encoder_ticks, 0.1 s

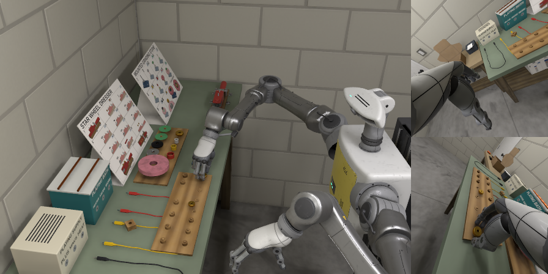R joints 65 76 -60 124 87 -51 2, 594 -216 29, 6 -2 -100, 50 87 1, 33, tips 14 26 134, 26 75 136, 7 75 136, -11 43 72. L joints 18 89 21 138 89 -93 52, 461 402 202, 0 0 -100, -100 0 0, 104, tips 9 10 133, 25 -112 135, 7 -113 135, -11 -113 131. Torso joints 615. Base. Camera 610 1180 1083, -1 -85 -53, -100 2 0
2789,2915,1368,3457,3039,1466,2075,33,14,26,134,26,75,136,7,75,136,-11,43,72,2255,3063,2288,3613,3060,985,2639,104,9,10,133,25,-112,135,7,-113,135,-11,-113,131,615,0,0,2048

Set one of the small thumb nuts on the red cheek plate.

2789,2915,1368,3457,3039,1466,2076,24,15,32,134,26,69,136,7,69,136,-11,43,71,2255,3062,2289,3613,3060,985,2639,104,9,10,133,25,-112,135,7,-113,135,-11,-113,131,615,0,0,2048
